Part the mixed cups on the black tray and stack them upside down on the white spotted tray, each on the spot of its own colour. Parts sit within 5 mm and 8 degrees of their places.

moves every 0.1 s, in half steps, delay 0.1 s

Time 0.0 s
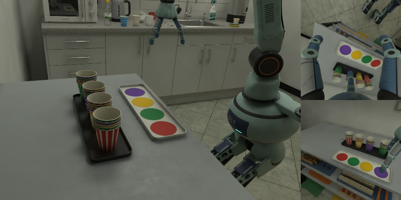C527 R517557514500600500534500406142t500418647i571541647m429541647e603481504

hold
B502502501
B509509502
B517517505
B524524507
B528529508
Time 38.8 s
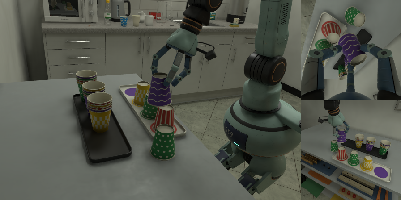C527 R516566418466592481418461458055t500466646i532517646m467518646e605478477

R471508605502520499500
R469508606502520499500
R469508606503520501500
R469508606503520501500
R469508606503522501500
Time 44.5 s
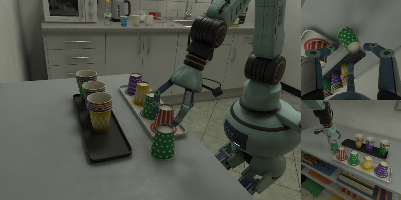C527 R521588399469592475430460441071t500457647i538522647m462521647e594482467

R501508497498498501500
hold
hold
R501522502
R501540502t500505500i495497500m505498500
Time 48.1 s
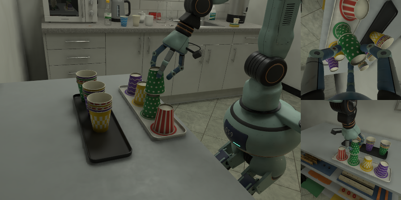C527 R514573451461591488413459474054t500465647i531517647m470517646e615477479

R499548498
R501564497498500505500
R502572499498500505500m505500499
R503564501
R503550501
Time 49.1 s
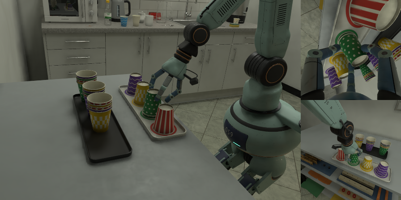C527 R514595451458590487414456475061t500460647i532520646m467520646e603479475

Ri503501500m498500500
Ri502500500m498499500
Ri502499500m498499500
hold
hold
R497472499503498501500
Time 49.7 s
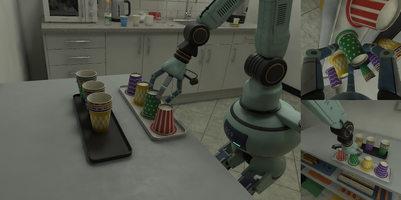C527 R514595451458590487414456475067t500458647i536521646m464521646e603479475

R493442494508492499500
R470422477521480493500
R437418458532468488500t500494500i505503500m495503500
R407442441537464485500t500484500i514508500m486508500
R393474430536462483500
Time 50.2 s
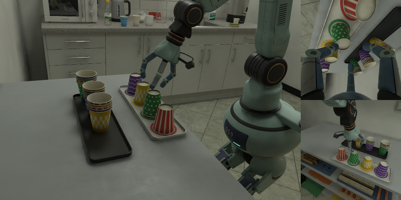C527 R505578445465594496418468452072t500455647i538522646m462522646e603479475

R386490422536460482500
R386496422533460481500
R394498427528462480500
R404498434524466480500
R421500446520472482500
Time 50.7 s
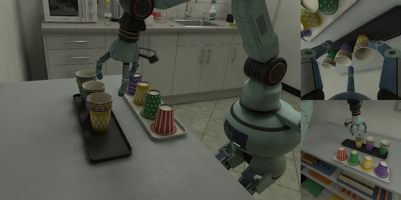C527 R476575426481597516439501421098t500442647i550529646m450529646e568496458

R441502461514478487500
R466504478508486494500
R489504490
R498502496
hold
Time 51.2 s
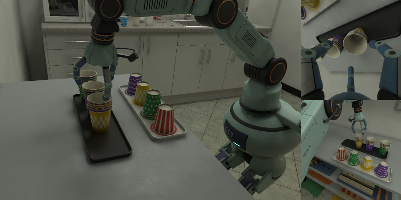C527 R466575419487597523450513414099t500442647i550529646m450529646e551517447

hold
hold
R502522499
R503548497
R503570497
R501582497t500506500i495497500m505497500
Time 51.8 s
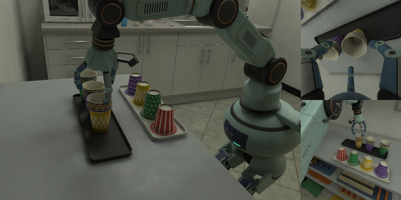C527 R466579419487597523450513414099t500442647i550529646m450529646e551517447

R500576500t500505500
R500560500t500505500
R500542500t500509500i489494500m511494500
R500528500i489494500m511494500
R500514500t500510500i489494500m511494500
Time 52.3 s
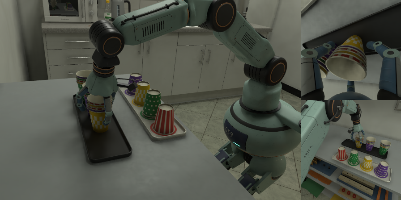C527 R466598419487596523450513414085t500449647i544525646m456525646e550520446

Rt500512500i491495500m509495500
Rt500504500i496498500m503498500
Rt500504499i493496499m507496499
R500496500i493496498m507496498
R500476500t500506499i491495498m510495498
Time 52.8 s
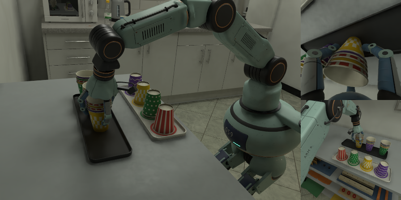C527 R466600419487597522450513414063t500460647i534520647m466520647e550520446

R505456498497500497500t500506499
R532450483485496482500m508496498
R559460466474492468500
R580484453467488460500
R591508445463488457500
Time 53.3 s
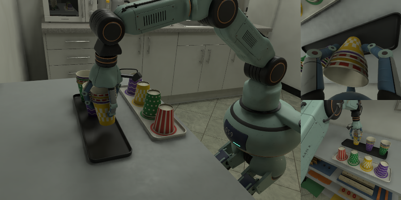C527 R473591415498599512454510412060t500461646i533519646m467519646e551516448

R596520445463488457500
R598524444461488458500
R595524443458488460500
R595524443458490462500
R598524444457490463500
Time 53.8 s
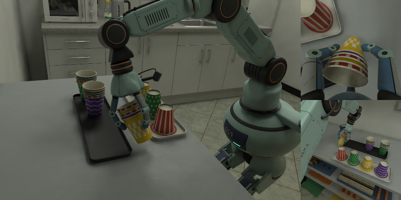C527 R499595399534592480465492407060t500461646i533519646m467519646e553513450

R598524444454492462500i491497498
R594524446455492463500
R590526446456494467500
R580524453463496471500
R567524463467496476500
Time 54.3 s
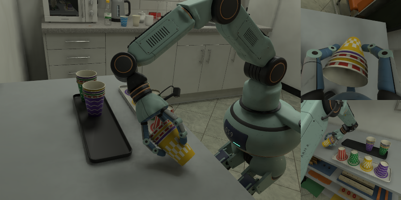C527 R525600383561563452466466412060t500461646i533519646m467519646e553514448

R546524475475498483500
R526520484483500488500
R512512492492500493500
Rm509497498
hold
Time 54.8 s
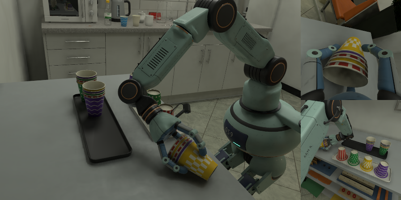C527 R537605376570543443461455419060t500461646i533519646m467519646e550520445

hold
R502510499497500497500
R501518497496500495500t500503500i494497499m506497499
R499512498t500501500i498499500m502499500
R500504500499500498500t500499500i501501500m499501500
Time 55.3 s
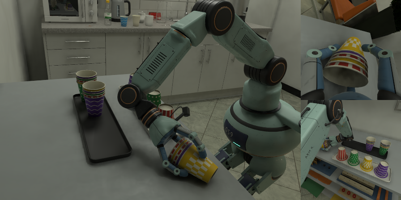C527 R537607375571541442461454420061t500461647i533519647m467520646e549522445

Rt500497500i503502500m497502500
R500500500t500495500i504503500m496502500
Rt500485500i514508500m487507500
Rt500488500i512506500
Ri509504500m491505500
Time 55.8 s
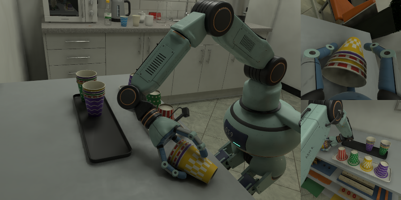C527 R537607375571540442460454420080t500451647i541525647m459524647e548523444

hold
Rt500497500m499500500
R500498500t500494500i503502500m497501500
R500478500t500493500
R502456499500500504500t500493500
R507448497505496520500t500499500m499501500
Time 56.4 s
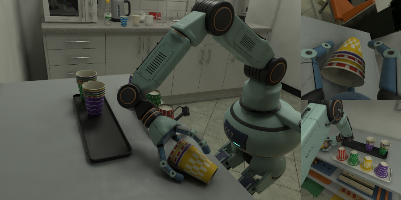C527 R537606375571540442460454420094t500445647i548527647m452527647e549521445

R510450493512492536500t500501500
R515456489518488549500t500502500
R517464488521486556500
R518468487524484557500t500501500
R520470486525482555500
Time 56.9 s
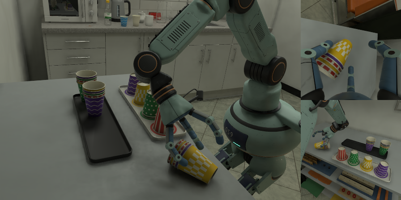C527 R539595374559565451480454414098t500442647i549529647m451528647e564504447

R521472484527478554500
R521474484529478553500t500506500i495497500m505497500
R520474482530478552500t500512500i490494500m510494500
R520474482532476551500m510494500
R522478481535476548500t500507500i496498500m504497500
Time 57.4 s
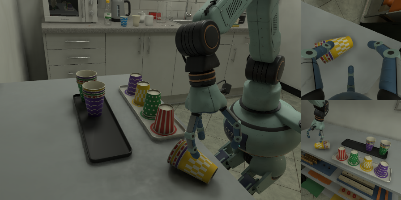C527 R544587370520597483519479404088t500448647i546526647m455526647e580494446

R527484481539476546500t500499500
R526498479540476545500t500503499i494497499m505497499
R524510480541476543500t500501500i497498500m502499500
R519524483543476542500t500504499i496497499m504498499
R512530488545478541500t500500501i501500500m499501500
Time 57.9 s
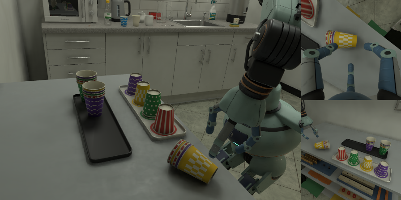C527 R549585366478596518541525412072t500455646i538522646m462522646e589497434

R508534494546480538500
R506538495550480537500t500499500
R505538496552482536500
R505540496553484535500
R504538498552486533500
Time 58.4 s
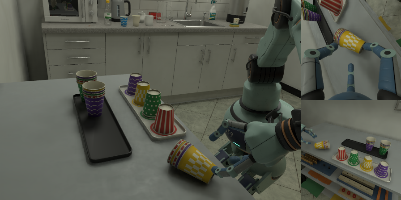C527 R550593364442567547538573443072t500456647i538522646m462522646e596512413

R502536499549490530500
R502530499541494523500
R501522502529496515500
R499512503515498509500
hold
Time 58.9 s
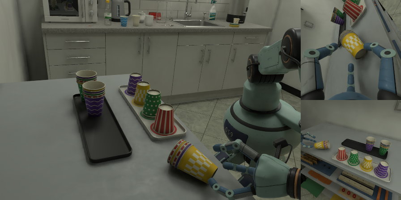C527 R551600364426530561522595480073t500455646i539522646m462522646e600532399

hold
hold
hold
R496514506499496498500
R491528513498492496500
R482532519498492496500
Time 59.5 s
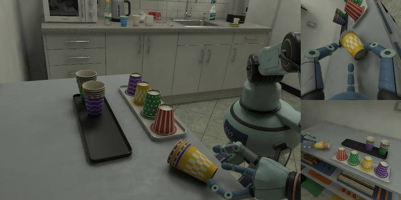C527 R550600365425527561521596482073t500455646i539522646m462522646e600533399

R477526522499494498500t500506500i495497500m505497500
R480516518499496498500t500512500i490494500m510494500
R486510513i490494500m510494500
R492504506t500502500i497499500m503498500
R496500502t500502500i495498499m505497499
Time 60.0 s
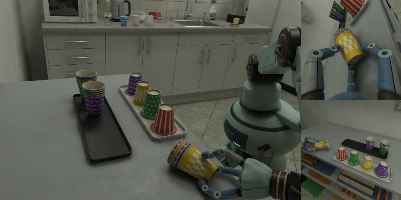C527 R545607370423530556524596483056t500465646i532518647m468518646e597531400

Rt500502499
Rt500505499i493497498m507497498
R500498500499500498500
R497490503493500490500
R492482506484500479500
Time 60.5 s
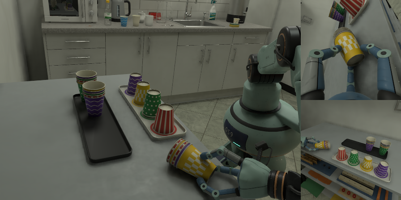C527 R545607370423530556524595483053t500466646i531517646m469517646e597530401

R483470512475500465500
R477458517469500457500
R472456521468500453500
R469458523467500451500
R466460527467500451500
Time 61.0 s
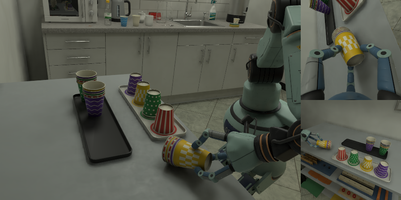C527 R541600373438564545552577462053t500467646i531517646m469517646e592510416

R462464528467500451500
R454470534467500451500
R447476537467500451500
R440484543468500453500
R437490546469500455500
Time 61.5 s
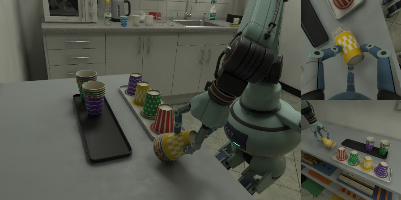C527 R530591381474595519577532445053t500467646i531517646m469517646e584495439

R440500543470500459500
R450508534475500465500
R464512523484500474500i494498499m506498499
R477514517490500483500t500502500i495499500m504499500
R489512509496500491500t500501500i498500500m501500500
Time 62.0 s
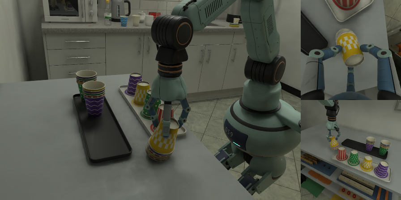C527 R517590390507600494581491442052t500467646i531516646m470517646e574496449

R499508503498500496500t500499500i501500500m499501500
Rt500497500i503501500m498501500
Ri502501500
hold
R500498500t500494500i504503500m496503500
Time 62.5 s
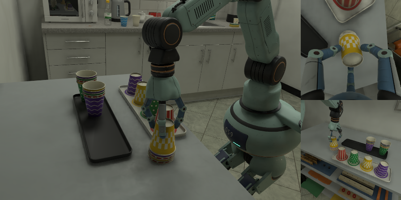C527 R516591391511599491580486442057t500464646i533518646m468518646e572497449

R501482502502502499500t500492500i505504500m494504500
R503466501501508502500
R503470501500530504500
R503484503498552505500
R503490503496562506500
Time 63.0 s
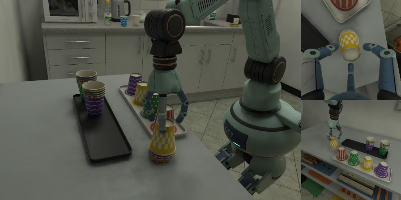C527 R516586391509599491574487434070t500456646i537521646m462521646e574495451

R506490504494564507500
R506492504493564508500
R507492506492562506500
R507494506489562505500
R507494506486564504500
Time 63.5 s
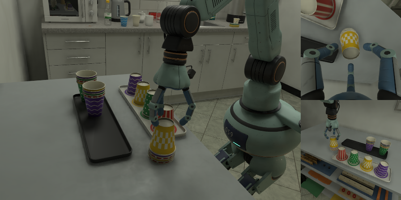C527 R517584392495599484525486404071t500456646i538522646m462522646e581489456

R509494505486564502500
R510496507486562502500
R508498507483562501500
R508496507480562500500
R510496507478560499500
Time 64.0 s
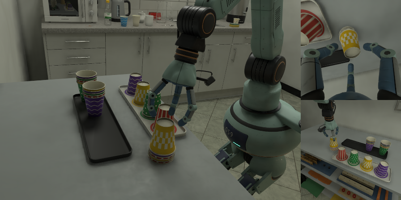C527 R519583393481596478468473409071t500456646i538522646m462522646e588485462

R509498505479554498500
R506498504482544499500
R503500503487530500500
R501500502493516499500
R501500502
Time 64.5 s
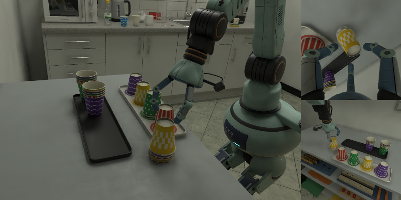C527 R521582394470591473433459438071t500456646i538522646m462522646e594482466

hold
hold
R499522498
R498542496t500505500i496498500m504498500
R497544497
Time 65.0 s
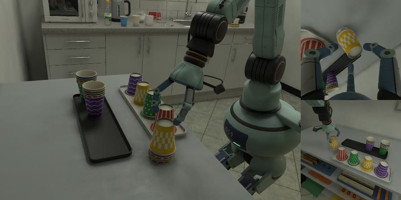C527 R521585394470591473431459440071t500456646i538522646m462522646e593482466

R500530500
R501518502t500504500i496498500m504498500
Rt500504500i496498500
R499500498t500501500i499500500m501500500
Rt500502500i496498500m503498500
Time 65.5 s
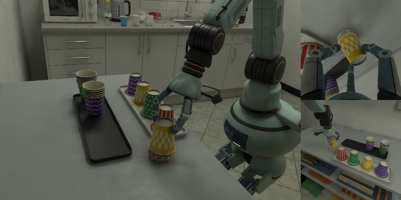C527 R520591394470591473432459440059t500463646i533519646m467519646e590484463

R500496500i497498499
R500476500t500503499i495497499m505497499
R500450500
R502422499502506499500
R502402504502514499500
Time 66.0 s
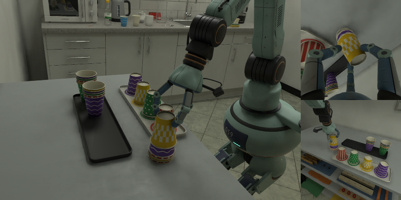C527 R521583394470591473431459440055t500466645i532517646m467517646e592483465

R496404526502520499500
R490420551502520499500
R483454578501522497500
R479486598501522497500
R476504607502522499500
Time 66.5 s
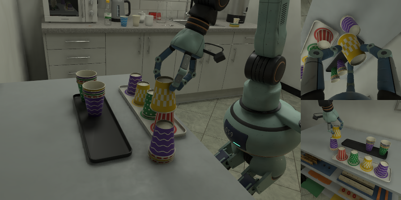C527 R518564407467592480421461453054t500466645i531517646m468517646e601479474

R478510607503522501500
R478514607503522501500
R476514607500520500500
R476512607500522500500
R476512607503522501500
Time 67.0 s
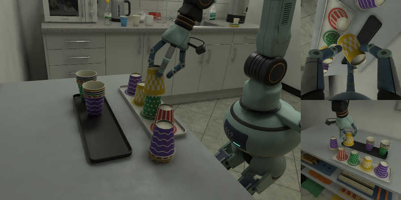C527 R512566437464592486413461470054t500466645i531517646m468517646e610478479

R476512607503522503500
R476514607501522502500
R477516605501522502500
R480518595503520501500
R484520571503514501500
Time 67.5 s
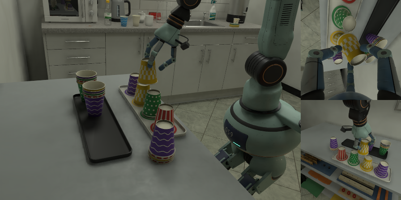C527 R507569463461592493409460486054t500466645i531516646m468517646e612478477

R488520547501510502500
R494514525501506502500
hold
hold
Rm503500500
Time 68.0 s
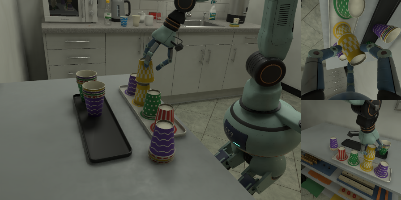C527 R504573474459591496409459493053t500466645i531516646m468517646e609478476

R499504498
R500522496501500502500
R500544496500500504500
R500562496
R501572497500500504500
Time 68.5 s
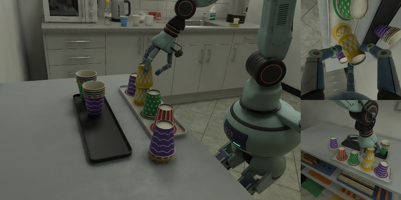C527 R504579474458591497410458493053t500466645i531516646m468517646e607478476

R500566500
R503556501
R503538501
R500524500
R500514500t500498501i499501500m501500500
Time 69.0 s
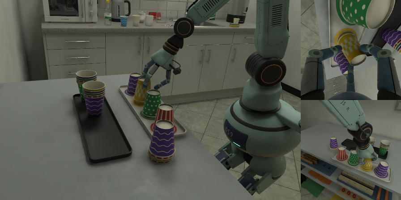C527 R504594474456590497410456493054t500466645i531517646m468517646e599480475

Rt500494501i502503500m498502500
Rt500492501i504504500m496503500
Ri504504500m496503500
hold
Ri502501500m499501500
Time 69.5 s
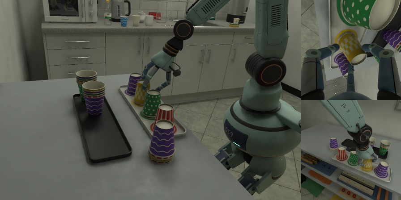C527 R504595474456590497410456493066t500459646i535521646m464520646e597480475

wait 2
R502478499500494500500
R502452495499490498500
R507432477501486497500
R510426454501480497500t500498500i501500500m499501500
R514448425501478497500
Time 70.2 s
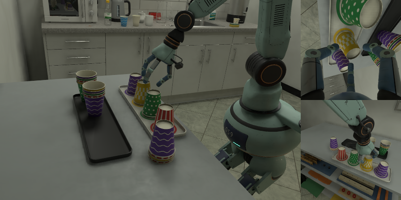C527 R505586471457590494411457487067t500458646i536521646m464521646e604479476

R519478406501478497500
R521498396501478497500
R522506393499478498500
R522510393499478498500
R524510393499476498500
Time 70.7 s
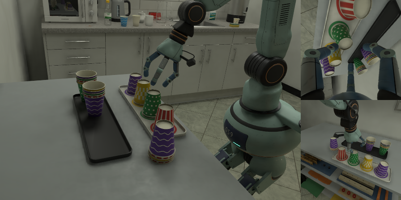C527 R510579446461591487414459469070t500457646i537521646m463521646e607478477

R524510393499476498500
R524510393497476499500
R521510392497476499500
R521510392497478499500
R521510396497478499500
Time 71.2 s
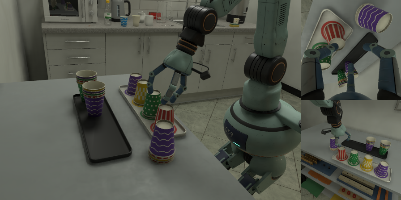C527 R515581420465592480422460452070t500457646i537521646m463521646e600480473

R520510405497480499500
R515508427497484499500
R512506449498488501500
R506502475
R503500492
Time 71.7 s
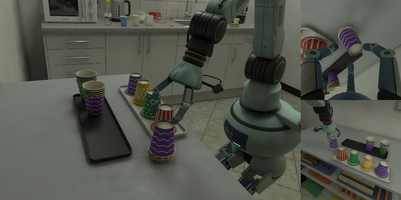C527 R520584395469592474431460439070t500457646i537521646m463521646e593482466

hold
hold
R498522501
R498542501t500505500i496498500m504498500
R498542501
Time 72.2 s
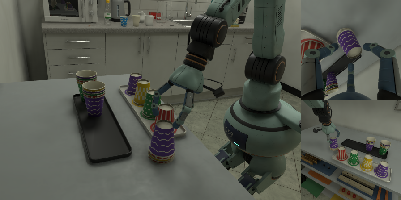C527 R521587394469591473432459439070t500457646i537521646m463521646e592483465

R499532503t500505500m504498500
R501516502t500505500i496498500m504498500
R500506500t500502500
Rt500503499i496498499m504497499
R500502500499500498500m504498499
